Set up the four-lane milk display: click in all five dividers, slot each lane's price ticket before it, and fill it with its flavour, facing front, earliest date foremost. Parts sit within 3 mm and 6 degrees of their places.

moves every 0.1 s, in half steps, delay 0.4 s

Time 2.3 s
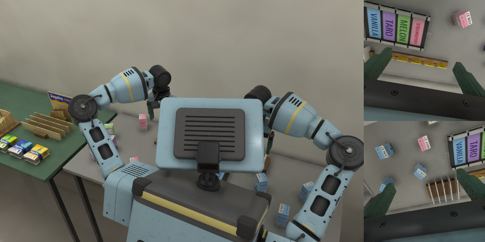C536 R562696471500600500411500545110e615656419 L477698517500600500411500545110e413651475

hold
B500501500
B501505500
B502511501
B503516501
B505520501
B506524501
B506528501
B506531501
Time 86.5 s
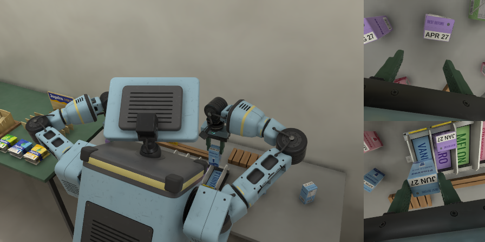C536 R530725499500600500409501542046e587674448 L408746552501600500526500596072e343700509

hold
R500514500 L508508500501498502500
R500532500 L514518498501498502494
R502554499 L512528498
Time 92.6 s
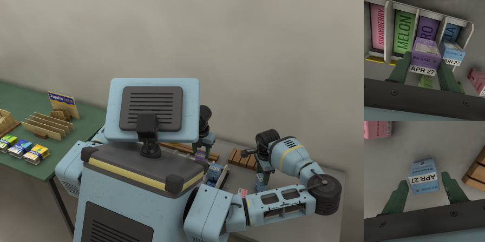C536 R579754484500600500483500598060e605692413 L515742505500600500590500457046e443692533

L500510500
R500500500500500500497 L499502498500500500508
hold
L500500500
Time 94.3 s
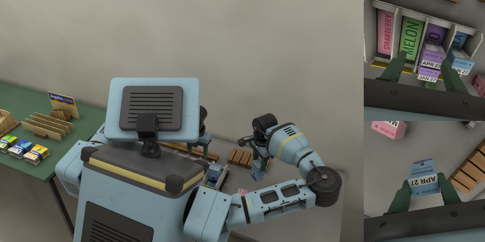C536 R569729485500600500452500588046e603682417 L507741514500600501593500463072e434691537

R385500509500452500500e459478578 L422504592500428500500e418504505
R398506509500466500500e461484569 L422506592500428500500e426504498
R427508506499482503500e466490553 L422506592500426500500e432504496
R453510504499494503500 L422504592500426500500e435504493
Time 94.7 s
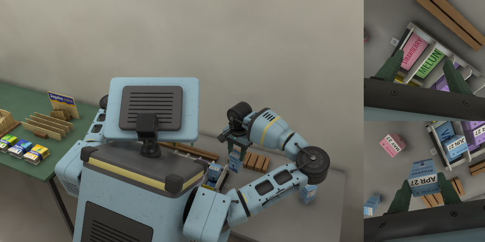C536 R544722488501600500418501557046e596675433 L490742535500600500600500508072e414692541

R480508502 L421506590501426502500e445504492
R494502500500500500500 L421506590501428502500
L424506591500428500500
L424506591500428500500
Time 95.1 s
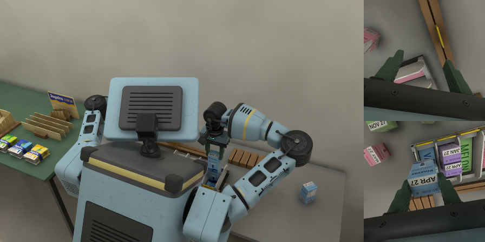C536 R527724489500600499409500542046e589672445 L473743555501600500580500561072e398693540

L422506592500430500500
L422504592502434499500e484498495
L425504587503450501500e498496501
L434504577501468502500e506502500
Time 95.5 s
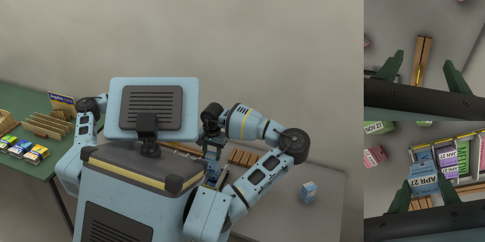C536 R526725489500600499409501542046e588672446 L456745576500600499535501594072e389695539

L451504557500484500500e509504501
L470500537502494499500e507500502
L485500517e502498499
L495500506
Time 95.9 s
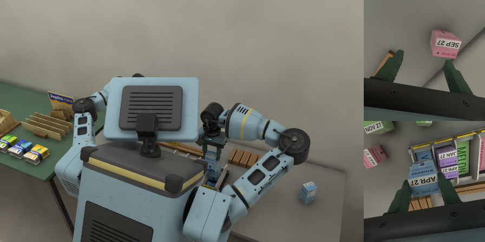C536 R526725489500600499409501542046e588672446 L440746595500600499496501600072e388696539

hold
hold
R500500500
hold
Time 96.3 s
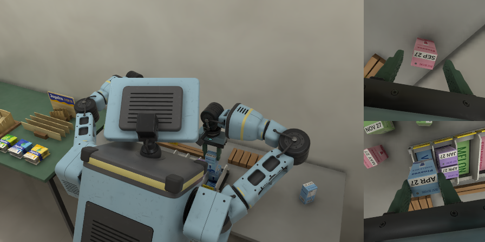C536 R526724490500600499409500542046e588672446 L436746600501600500493500600072e389695539

R500508500 L504504501
R500522500 L513512502
R500540500 L513524502500500500494
R500558500 L509532501
R500572500e507530508 L503532501500500500493
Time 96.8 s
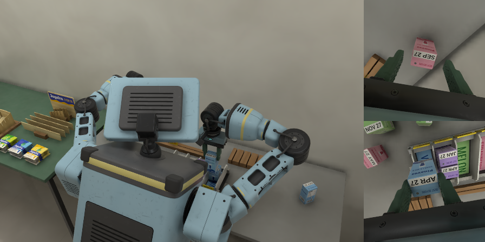C536 R526725490500600499409500542046e588672446 L436746600500600500493500600072e390695539

R500578500 L500526500
R500568500 L500516500
R499550498
R499534498 L500500500500500500484
